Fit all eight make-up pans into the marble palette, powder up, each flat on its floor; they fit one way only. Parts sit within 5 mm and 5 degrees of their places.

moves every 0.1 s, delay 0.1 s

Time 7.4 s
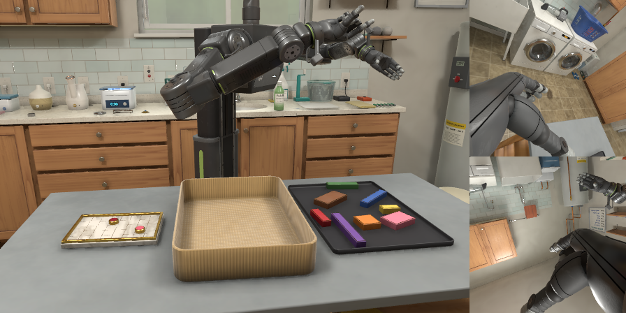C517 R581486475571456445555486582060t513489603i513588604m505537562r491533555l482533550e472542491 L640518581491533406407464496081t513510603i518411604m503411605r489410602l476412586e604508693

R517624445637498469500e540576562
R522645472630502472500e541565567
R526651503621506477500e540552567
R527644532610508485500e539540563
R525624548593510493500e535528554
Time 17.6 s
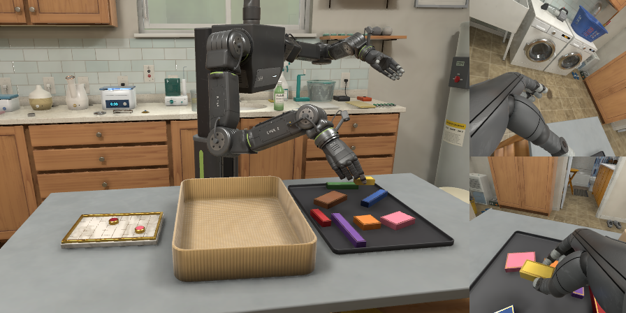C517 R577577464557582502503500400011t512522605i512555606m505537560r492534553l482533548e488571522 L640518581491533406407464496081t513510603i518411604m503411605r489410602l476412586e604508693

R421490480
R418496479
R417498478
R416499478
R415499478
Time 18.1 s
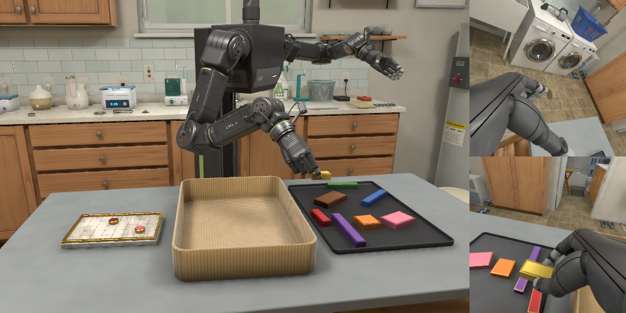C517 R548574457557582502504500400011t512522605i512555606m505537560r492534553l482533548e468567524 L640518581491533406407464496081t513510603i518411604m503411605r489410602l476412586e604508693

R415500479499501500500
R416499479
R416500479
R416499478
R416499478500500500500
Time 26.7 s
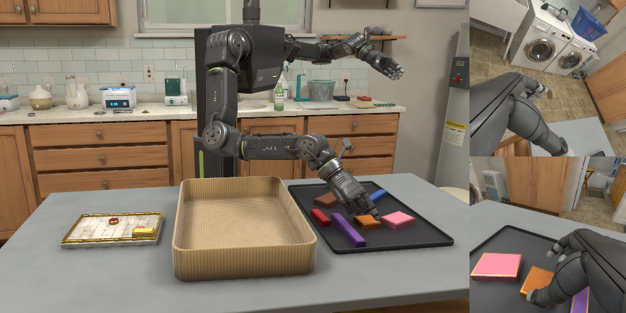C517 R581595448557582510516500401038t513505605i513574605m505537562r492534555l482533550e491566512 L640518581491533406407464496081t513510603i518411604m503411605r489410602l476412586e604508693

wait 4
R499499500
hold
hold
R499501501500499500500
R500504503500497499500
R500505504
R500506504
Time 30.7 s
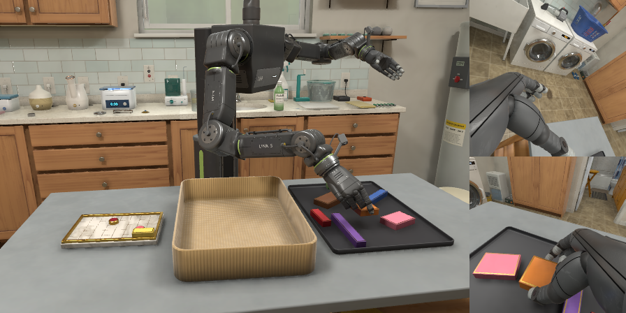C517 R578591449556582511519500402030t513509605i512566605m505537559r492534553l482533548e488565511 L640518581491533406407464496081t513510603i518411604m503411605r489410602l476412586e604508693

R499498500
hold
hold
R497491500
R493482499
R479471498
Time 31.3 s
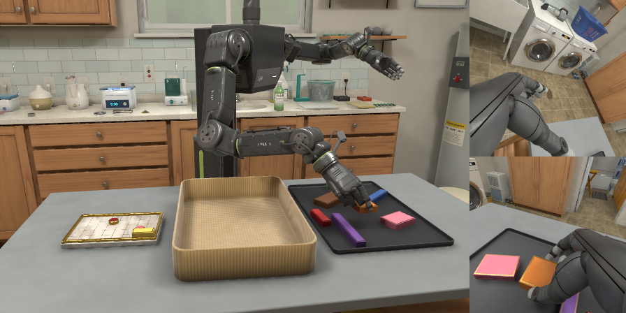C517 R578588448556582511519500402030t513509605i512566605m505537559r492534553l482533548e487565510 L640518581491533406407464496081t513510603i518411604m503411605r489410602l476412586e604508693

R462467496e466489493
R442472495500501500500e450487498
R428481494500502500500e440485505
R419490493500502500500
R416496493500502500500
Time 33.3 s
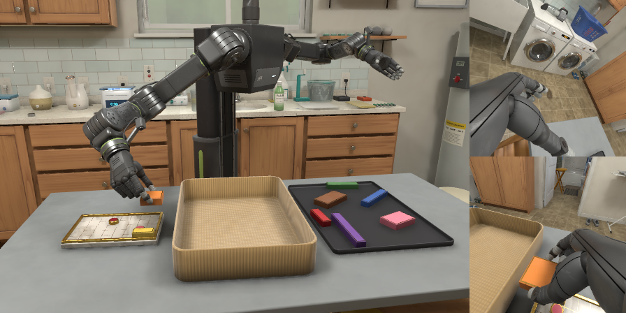C517 R447580435558581505508500400030t513509605i512566606m505537559r492534553l482533548e433542529 L640518581491533406407464496081t513510603i518411604m503411605r489410602l476412586e604508693

R455535497
R474534499500501501500
R487527500
R495517501
R499508501
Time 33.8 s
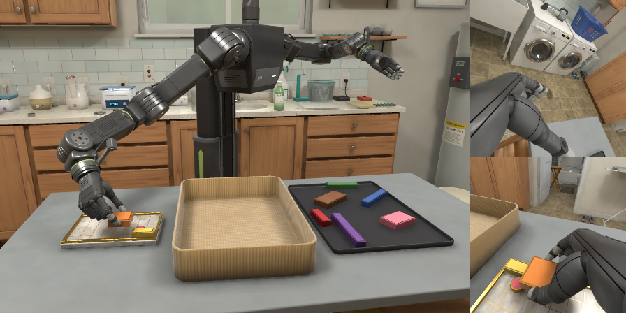C517 R436592434558581504507500400030t513509605i512566606m505537559r492534553l482533548e437543521 L640518581491533406407464496081t513510603i518411604m503411605r489410602l476412586e604508693

hold
hold
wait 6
R500501501
R500502502
R501504502
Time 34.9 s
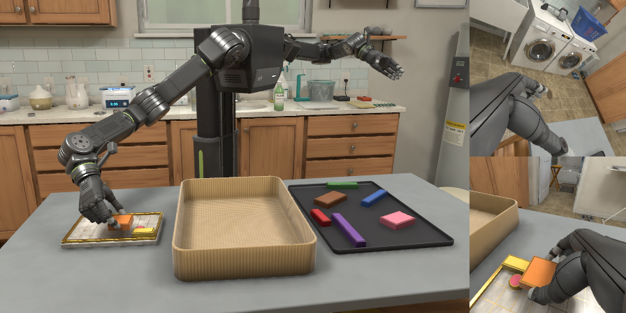C517 R436593434558582504506500400030t513509605i512566606m505537559r492534553l482533548e437543521 L640518581491533406407464496081t513510603i518411604m503411605r489410602l476412586e604508693

R500506501
R500505501
R500505500
R501506501
R501508501
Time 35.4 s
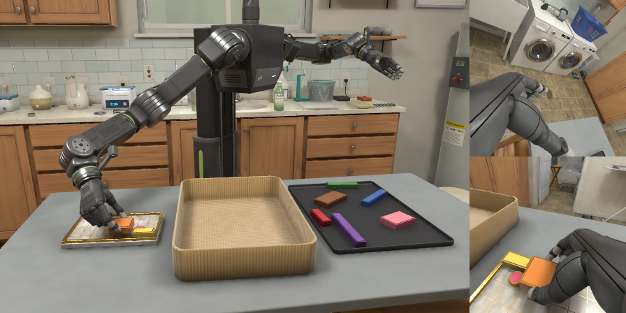C517 R436596434558582504506500400030t513509605i512566606m505537559r492534553l482533548e438544520 L640518581491533406407464496081t513510603i518411604m503411605r489410602l476412586e604508693

R502508499
R503506497
hold
hold
hold
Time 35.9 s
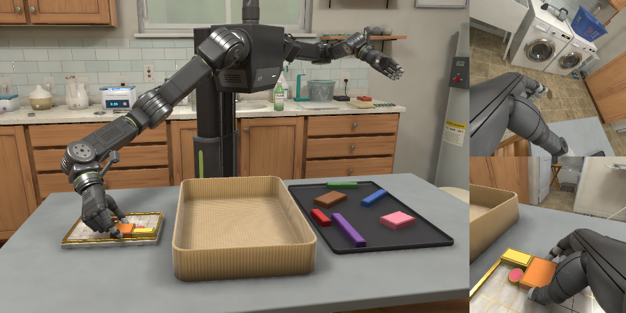C517 R437599434558582504506500400030t513508605i512565605m505537559r492534553l482533548e440545519 L640518581491533406407464496081t513510603i518411604m503411605r489410602l476412586e604508693

Rt500502500r500501499l500500499
Rt500501500i500499500r500500499l500500499
Rt500499500i500501500r500500501l500500501
Rt500499500i500502500r500500501l500500501
Rt500498500i500503500
Rt500497500i500503500
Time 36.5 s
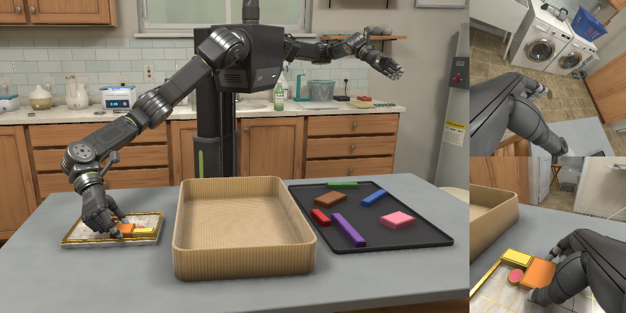C517 R437599433558582504506500400033t512506605i512567605m505537559r492534554l482533548e440545519 L640518581491533406407464496081t513510603i518411604m503411605r489410602l476412586e604508693

Rt500495500i500507500
Rt500496500i500507500m500500502r500500501l500500501
Rt500499500
Rt500502500m500500502r500500502
Rl501500501
Rm500500501
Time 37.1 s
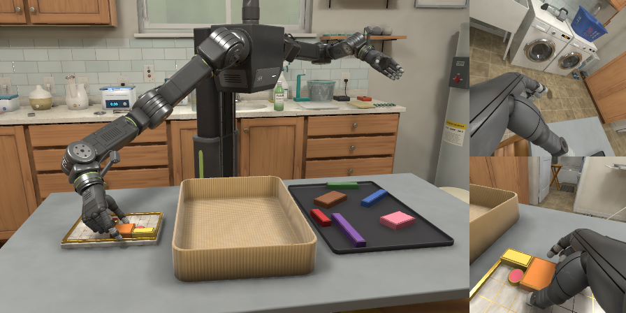C517 R437599433558582504506500400039t512505605i512575606m505537562r492534556l482533550e440545519 L640518581491533406407464496081t513510603i518411604m503411605r489410602l476412586e604508693

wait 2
R500491501
R501482501
R505468502
R512458505500499500500
R527454510500496499500e482492527
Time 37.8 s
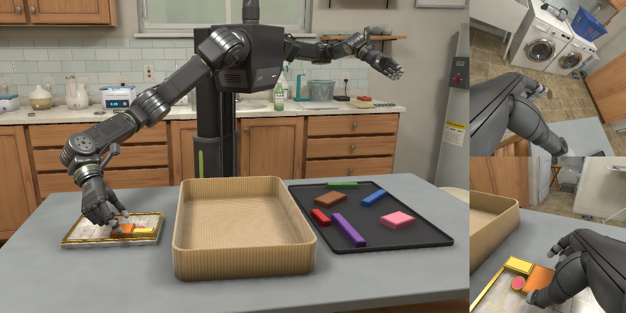C517 R438590434557582504506500400039t512505605i512575606m505537562r492534556l482533550e436543523 L640518581491533406407464496081t513510603i518411604m503411605r489410602l476412586e604508693

R543458515500494499500
R560469519500492499500
R571482523500491499500
R578491525500490499500
R581496526500490499500
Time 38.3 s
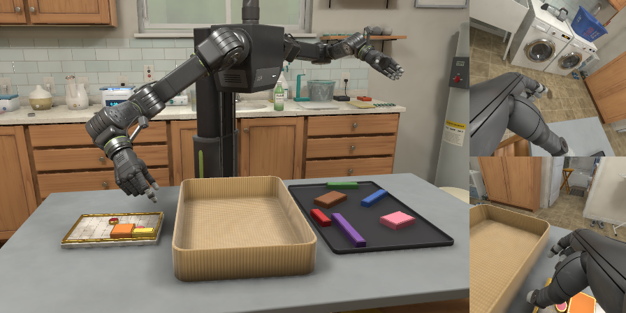C517 R462578441556582510517500401039t512505605i512575606m505537562r492534556l482533550e432543534 L640518581491533406407464496081t513510603i518411604m503411605r489410602l476412586e604508693

R582498526500489499500
R582499526500489499500
R582499526500489499500e506506494
R582500526500489499500e508506489
R582499526500489499500
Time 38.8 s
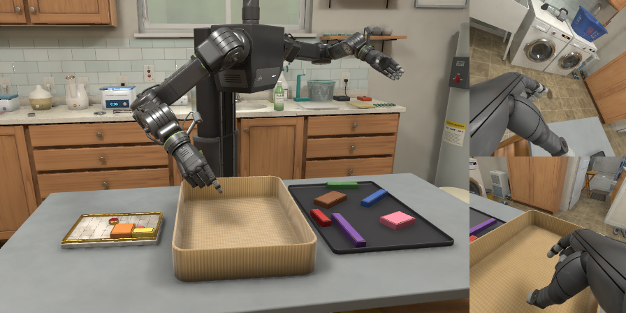C517 R496578452554582518531500405039t512505605i512575606m505537562r492534556l482533550e434546534 L640518581491533406407464496081t513510603i518411604m503411605r489410602l476412586e604508693

R581499526500490499500
R581499526500490499500
R581499526500490499500
R582499526500489499500
R582499525500489499500
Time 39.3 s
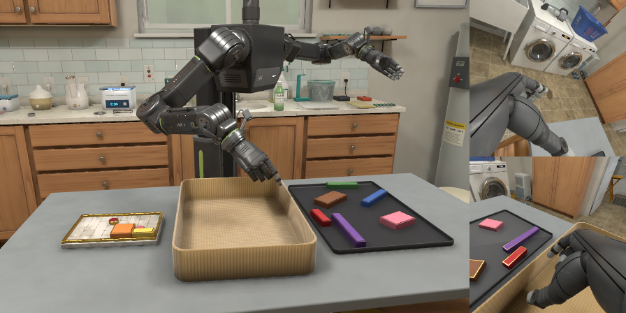C517 R531578463551582526545500411039t512505605i512575606m505537562r492534556l482533550e443551524 L640518581491533406407464496081t513510603i518411604m503411605r489410602l476412586e604508693

R581499525500489499500
R581498525500490500500
R580498526499490500500
R581498526499490500500
R581500525499490499500
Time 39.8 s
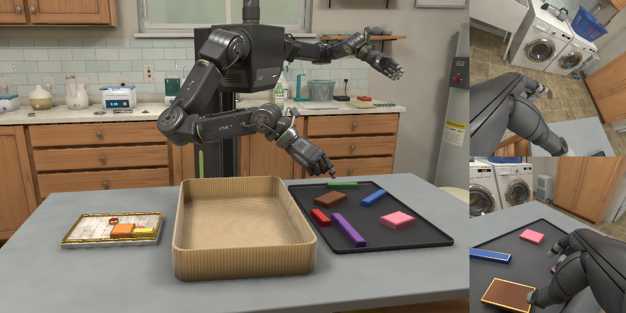C517 R565578474547582533558500418039t512505605i512575606m505537562r492534556l482533550e463557510 L640518581491533406407464496081t513510603i518411604m503411605r489410602l476412586e604508693

R580502525500490499500
R575512523500491499500
R567522521499492500500
R550533516499493500500
R534538511
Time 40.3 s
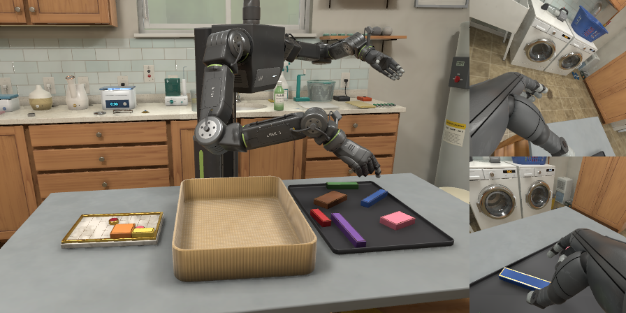C517 R595585483542582539568501426039t512505605i512575606m505537562r492534556l482533550e490563508 L640518581491533406407464496081t513510603i518411604m503411605r489410602l476412586e604508693

R517535506
R507528503
R502516501
R500508500
hold
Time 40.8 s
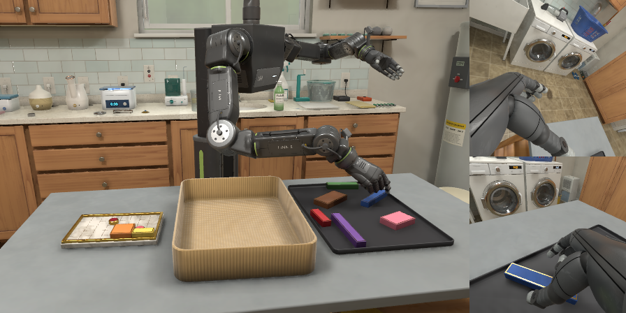C517 R599595485542582540569500428039t512505605i512575606m505537562r492534556l482533550e494565510 L640518581491533406407464496081t513510603i518411604m503411605r489410602l476412586e604508693

hold
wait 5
R498499500
hold
hold
hold
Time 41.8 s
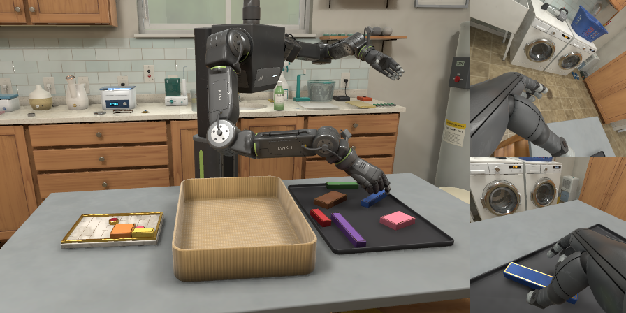C517 R599595485542582539569500428039t512505605i512575606m505537562r492534556l482533550e494565510 L640518581491533406407464496081t513510603i518411604m503411605r489410602l476412586e604508693

R500501501i500498500
R500502502500499500500t500506500i500493500
R501502502t500510500i500489500
R501502502i500489500
R500502501t500509500i500495500
R500503501t500502500i500496500
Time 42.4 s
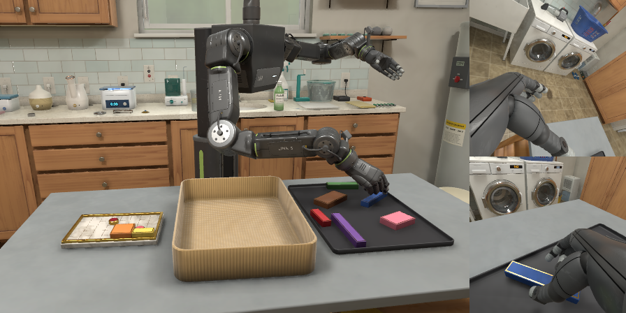C517 R600596485541582540570500428025t512513605i512564606m505537562r492534556l482533550e495565511 L640518581491533406407464496081t513510603i518411604m503411605r489410602l476412586e604508693

R499503501t500502500
R500503501t501502499i501495499
R499506501t501514497i502485497m500500498r500500498l500500499
R499509500t500502500i500499500m500500501r499500500l499500500
R499511500m500500501l499500500
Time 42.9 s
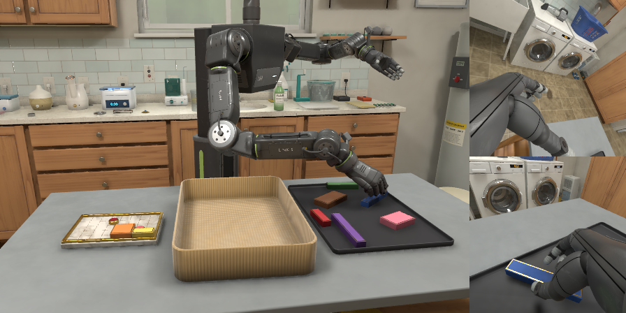C517 R600598486541582540570500428011t513522604i514554604m505537561r492534555l482533550e495565511 L640518581491533406407464496081t513510603i518411604m503411605r489410602l476412586e604508693

R499509500m500500501r500500501l500500501
Rl501500500
R499502501
Ri500501500
hold
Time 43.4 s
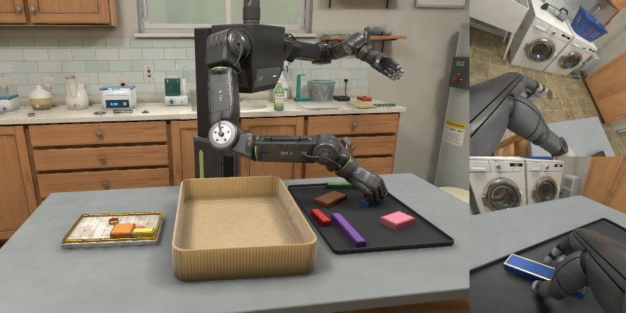C517 R600601486541582540570500428017t512518605i513560605m505537562r492534556l482533550e495566512 L640518581491533406407464496081t513510603i518411604m503411605r489410602l476412586e604508693

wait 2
Rt500506500i500495500
hold
Rt500506500i500494500
Rt500505500i500494500
Rt500502499i500497499
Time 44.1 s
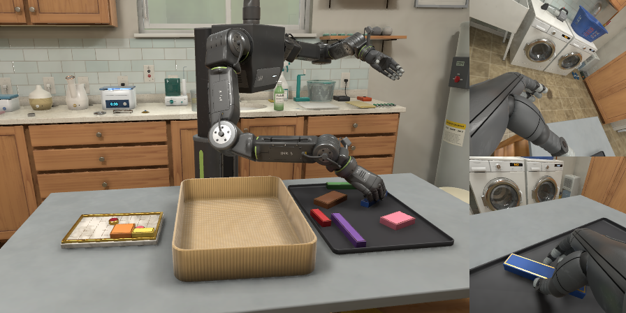C517 R600601486541582540570500428011t512523605i513556606m505536562r492534556l482533550e495566512 L640518581491533406407464496081t513510603i518411604m503411605r489410602l476412586e604508693

Rt500503499i500497499m500500499r500500498l500500499
R499499500m500500498l500500498
R499497500r500500498
R499493500t501503499m500500498r500500498
R499487500
R498482500
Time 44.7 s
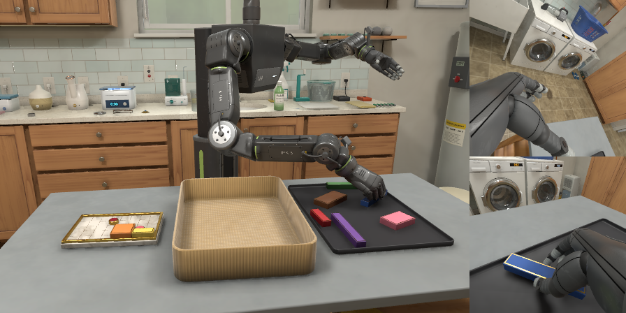C517 R600600486541582540570500428011t512523604i512556605m505537560r492534553l482533548e495566511 L640518581491533406407464496081t513510603i518411604m503411605r489410602l476412586e604508693

R496479499
R493479499
R491480498
R491485499
hold
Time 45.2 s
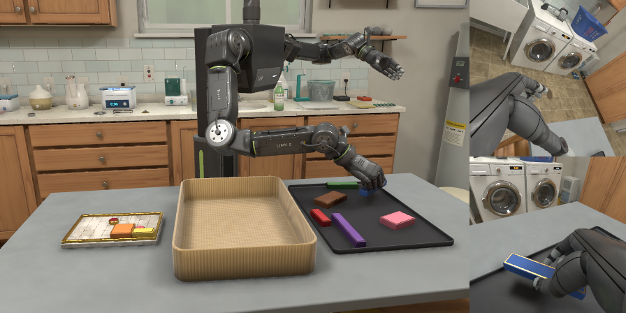C517 R598591485541582540569500428011t513523604i512556605m505537560r492534553l482533548e492564509 L640518581491533406407464496081t513510603i518411604m503411605r489410602l476412586e604508693

hold
R499498500500499499500
hold
hold
hold
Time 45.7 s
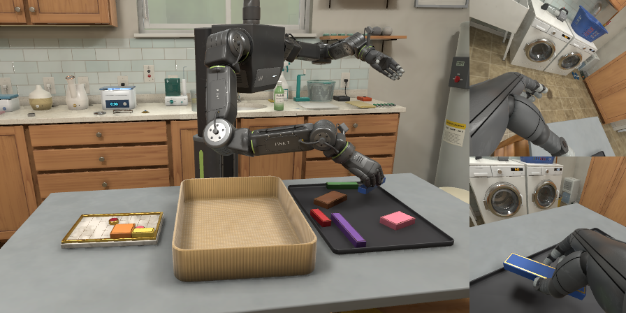C517 R597591485541582540570500429011t513523604i512556605m505537560r492534553l482533548e492564509 L640518581491533406407464496081t513510603i518411604m503411605r489410602l476412586e604508693

R497491499500501500500t499503499i501497499m500500499
R494482498500502500500
R481472493500507500500
R466468487500512500500
R447472480500518500500
R433480475500523501500
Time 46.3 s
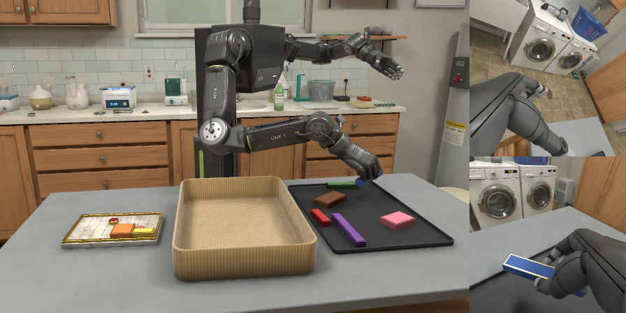C517 R590582482545582536563499422011t512523604i513556605m506537559r492534553l482533548e483563509 L640518581491533406407464496081t513510603i518411604m503411605r489410602l476412586e604508694

R425490473500526501500e446500522
R421496473500527501500e447501530
R420499474500528501500
R420500474500528501500t502503500
R419500476500528502500
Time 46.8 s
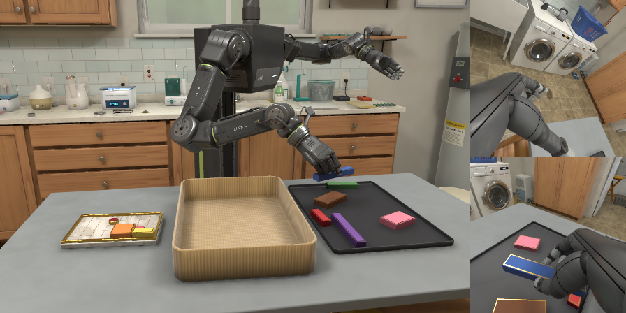C517 R559578470555582517530500405011t511523604i513556605m506537559r492534553l482533548e462563521 L640518581491533406407464496081t513510603i518411604m503411605r489410602l476412586e604508693

R419501476499528502500
R418501478500529502500
R418501479500529502500
R418501481500529502500
R418501482500529502500e485497536
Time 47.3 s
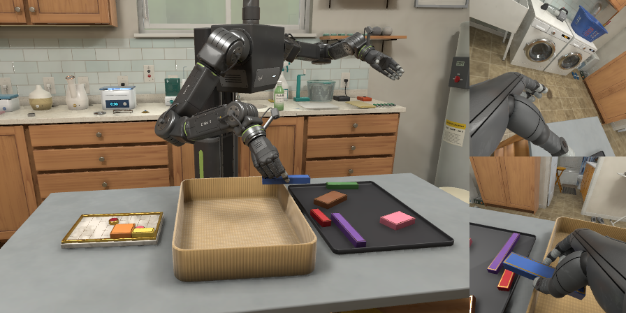C517 R526578460556583495490500400011t513523604i513556605m506537559r492534553l482533548e450562537 L640518581491533406407464496081t513510603i518411604m503411605r489410602l476412586e604508693

R417501483500529501500e488497532
R417500484500529501500e491497528
R417500485500529501500e495498524
R417500486500529502500e497499519
R417501487500530502500e499500515
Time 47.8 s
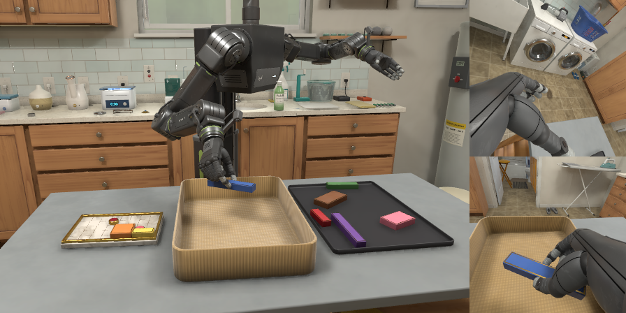C517 R492578452548583473451501413011t513523605i513556605m506537559r492534553l482533548e446561549 L640518581491533406407464496081t513510603i518411604m503411605r489410602l476412586e604508693

R417501488500530502500e500500510
R417501489501530501500e500500505
R417501490501529501500
R417501492501529501500
R417501493501529501500t499503499
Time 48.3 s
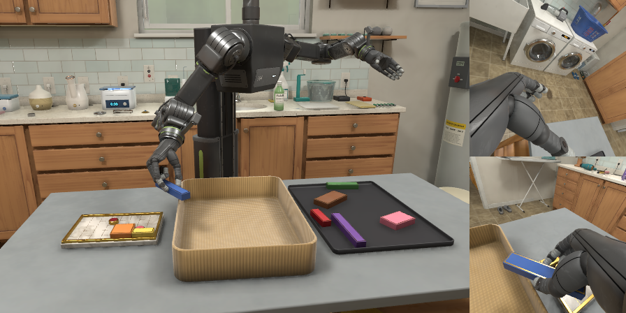C517 R460578447534584458422501437011t513523605i513556605m506537559r492534553l482533548e445560551 L640518581491533406407464496081t513510603i518411604m503411605r489410602l476412586e604508693

R417502494501529501500e498498488
R418504495501529501500e497496485
R422511496501527501500e498497483
R429520497500525501500e501499483
R445531499500519501500
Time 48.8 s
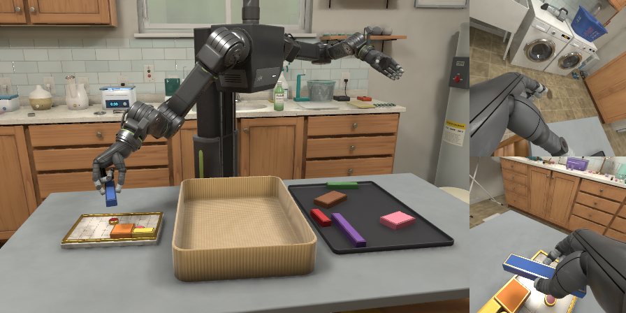C517 R423580443514585449403501476011t512523604i513556605m506537559r492534553l482533548e444559545 L640518581491533406407464496081t513510603i518411604m503411605r489410602l476412586e604508693

R463538500500514501500
R480535501
R492528501
R498517501
hold
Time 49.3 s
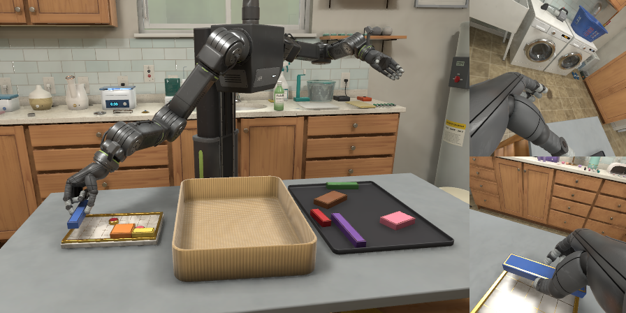C517 R410593443505585448400500491011t512523604i513556605m506537559r492534553l482533548e447561542 L640518581491533406407464496081t513510603i518411604m503411605r489410602l476412586e604508693

Rt502503500
hold
hold
hold
hold
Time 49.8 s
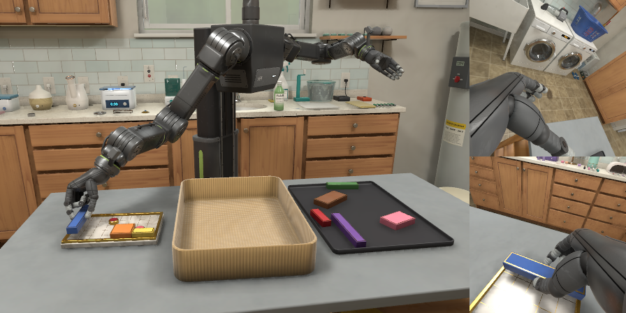C517 R410594443505585448400500491011t513523605i513556605m506537559r492534553l482533548e448562542 L640518581491533406407464496081t513510603i518411604m503411605r489410602l476412586e604508693

R500500501
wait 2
R499501500501499500500
R499503500t499503499
R499506500501499500500
R499508500
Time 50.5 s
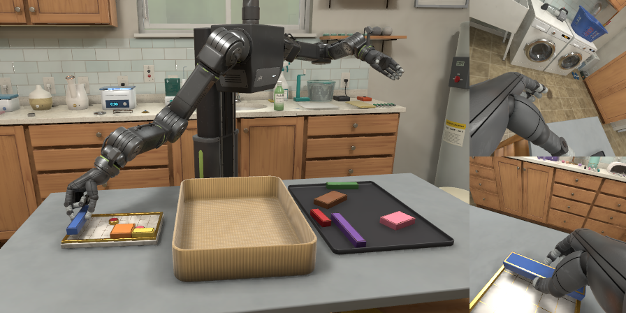C517 R410595443505586448400500490011t513523605i513556605m506537559r492534553l482533548e448561542 L640518581491533406407464496081t513510603i518411604m503411605r489410602l476412586e604508693

R500506499
R500503498
hold
R500501500
R500502501498500500500
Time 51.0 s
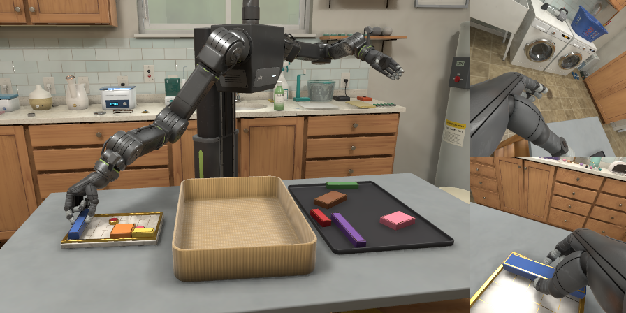C517 R410597442505586449400500490011t512523604i513556605m506537559r492534553l482533548e448562541 L640518581491533406407464496081t513510603i518411604m503411605r489410602l476412586e604508693

R499503502495500500500
R497504502
R496503502496500499500
hold
hold
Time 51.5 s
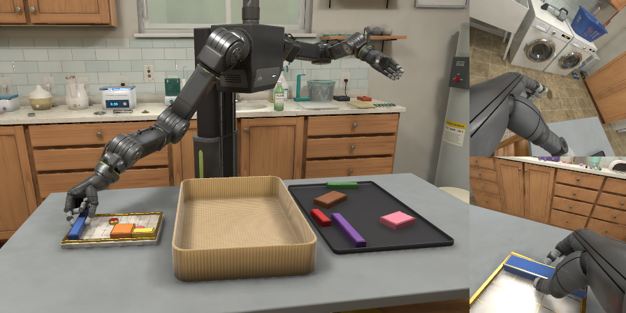C517 R409598442506583445401500490011t512523604i513556605m506537559r492534553l482533548e449563543 L640518581491533406407464496081t513510603i518411604m503411605r489410602l476412586e604508693

R498502500499500500500
hold
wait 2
Rt500502500i500499500
Rt500501500i500501500
Rt500499500
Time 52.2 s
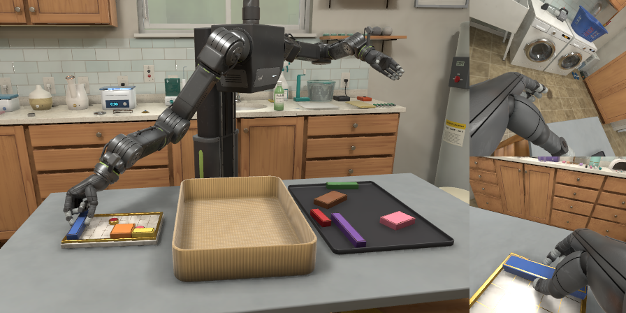C517 R409598442506583444401500490012t513521605i513555605m506537559r492534552l482533548e449563543 L640518581491533406407464496081t513510603i518411604m503411605r489410602l476412586e604508693

Rt500498500i500502500
Rt500498500i500503500
Ri500502500
hold
hold
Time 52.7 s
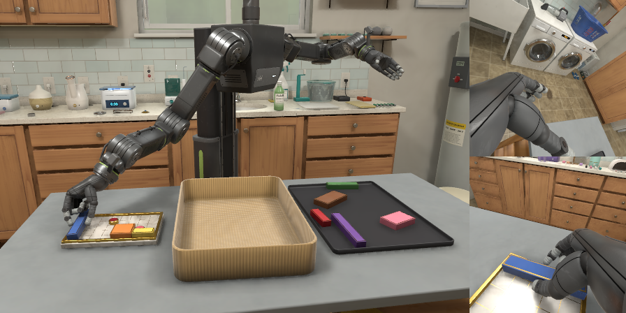C517 R409598443506583444401500490016t513519605i513558605m506537559r492534552l482533548e449563543 L640518581491533406407464496081t513510603i518411604m503411605r489410602l476412586e604508693

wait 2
R501499501t500506500i499497501m500500504r500500503l500500502
R502498501
R501497501t500506500i500496500l500500502
Rt500501500i500495500
Rt501503499i501494499m500500499
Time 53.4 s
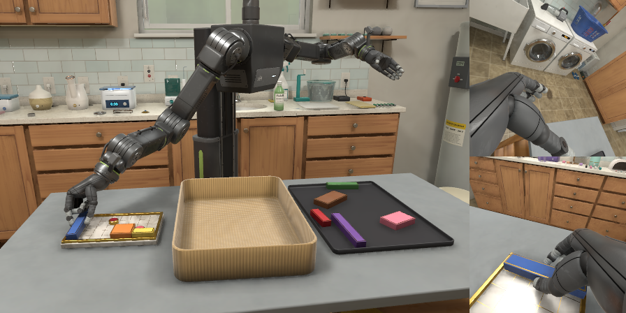C517 R409598443506583444401500490011t512523605i513557606m506537562r492534555l482533550e449563543 L640518581491533406407464496081t513510603i518411604m503411605r489410602l476412586e604508693

Rm500500498r500500498l500500499
Rt501507499i501495499l500500498
Rt500506499m500500498
R500500500
R501500499500502500500
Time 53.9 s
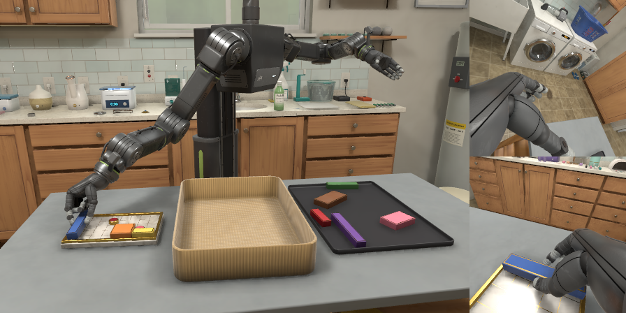C517 R409598443506582444401500490011t513523605i513555606m506537561r492534554l482533548e449563543 L640518581491533406407464496081t513510603i518411604m503411605r489410602l476412586e604508693

R501501498
R501502499498502500500
R500503500497501500500
R498503501496501500500
R497502501
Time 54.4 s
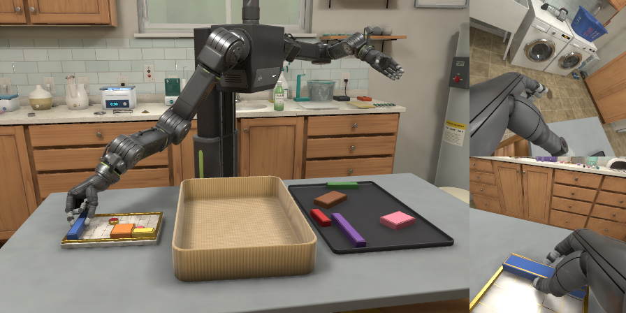C517 R410598442505581442400500492010t512523605i513555606m506537560r492534553l482533548e451564543 L640518581491533406407464496081t513510603i518411604m503411605r489410602l476412586e604508693

hold
hold
hold
Rt501503499i500498499
Rt500501500i500501500
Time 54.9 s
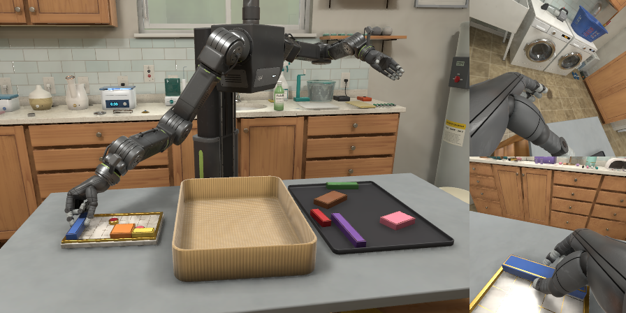C517 R409599442504580440400500493011t512522605i513554606m506537560r492534553l482533548e451564543 L640518581491533406407464496081t513510603i518411604m503411605r489410602l476412586e604508693

Rt500499500
Rt500499500i500502500
Rt500498500i499504500
Ri499505500
Rt500495499i499510500m500500501r500500501l500500501
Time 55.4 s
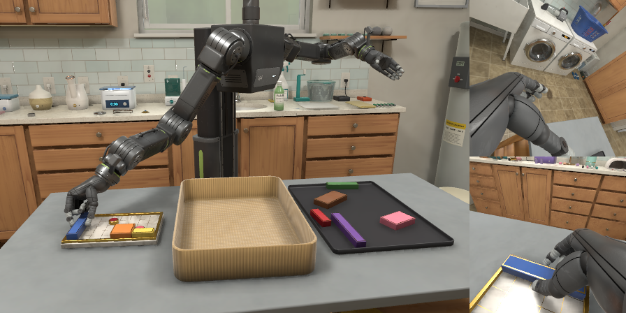C517 R409599442504580440400500493014t512519605i514554605m506537560r492534553l482533548e451564543 L640518581491533406407464496081t513510603i518411604m503411605r489410602l476412586e604508693

Rt500497499i499510500m500500502
Rt500499499r500500502
Ri500501500l500500501
Ri500497500
Rt501501500m500500501
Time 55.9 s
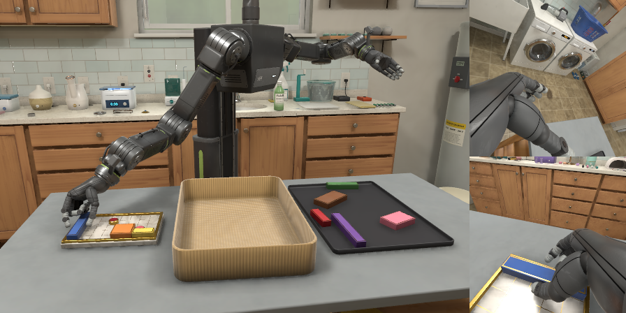C517 R409599442504580441400500493021t512517604i513564605m506537562r492534555l482533549e451564543 L640518581491533406407464496081t513510603i518411604m503411605r489410602l476412586e604508693

hold
hold
R497500500
R496500500
R496500500
hold
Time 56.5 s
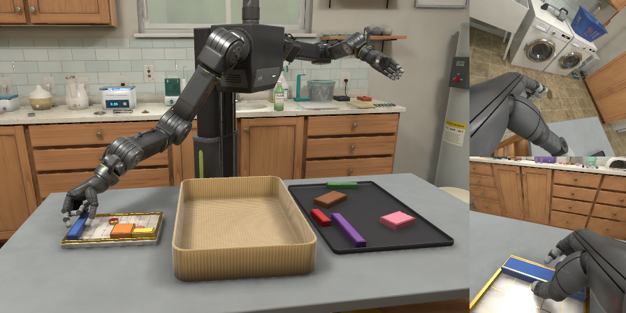C517 R408599442504580440400500493019t513518604i513561605m506537562r492534555l482533550e451564543 L640518581491533406407464496081t513510603i518411604m503411605r489410602l476412586e604508693

hold
R499500501
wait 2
R499492501t499494500i500506500e494496502
R500482501500499500500t499486500i500512500
R504468502500498500500t500486500i500512500
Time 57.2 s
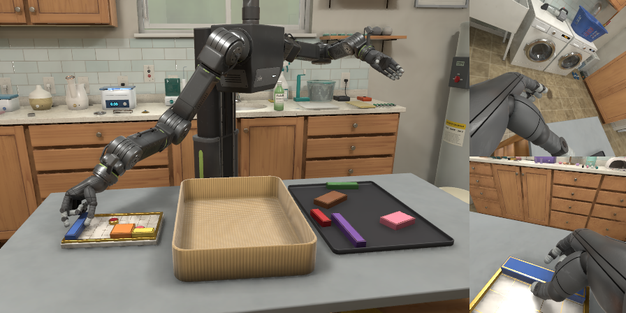C517 R408597442504580440400500492026t512513604i513566605m506537562r492534555l482533550e449563543 L640518581491533406407464496081t513510603i518411604m503411605r489410602l476412586e604508693

R511458503500495500500t500492500
R524455507500490500500
R538458510500483500500
R554469515500477500500t500501500e488492530
R566480518500472499500
